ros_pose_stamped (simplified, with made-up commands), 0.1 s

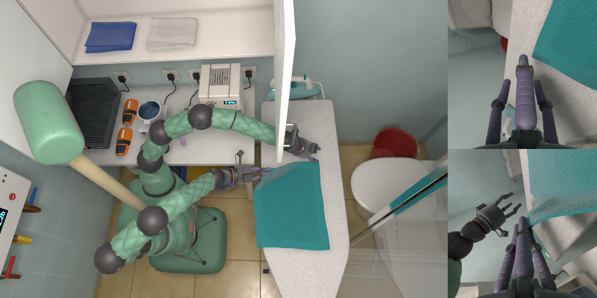R 553 157 1011, 91 26 -32, -21 -37 -90, 7. L 761 248 985, 56 13 -82, -57 -66 -49, 52. Camera 543 -349 2297, -13 43 -89, 99 5 -12
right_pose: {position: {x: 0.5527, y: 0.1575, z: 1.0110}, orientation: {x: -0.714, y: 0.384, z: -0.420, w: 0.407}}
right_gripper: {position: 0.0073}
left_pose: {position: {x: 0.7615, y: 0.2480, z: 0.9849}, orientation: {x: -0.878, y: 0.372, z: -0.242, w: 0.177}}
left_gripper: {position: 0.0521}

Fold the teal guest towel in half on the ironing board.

right_pose: {position: {x: 0.5641, y: 0.1337, z: 1.0291}, orientation: {x: -0.686, y: 0.431, z: -0.385, w: 0.442}}
right_gripper: {position: 0.0000}
left_pose: {position: {x: 0.7655, y: 0.2505, z: 0.9850}, orientation: {x: -0.878, y: 0.372, z: -0.243, w: 0.178}}
left_gripper: {position: 0.0527}
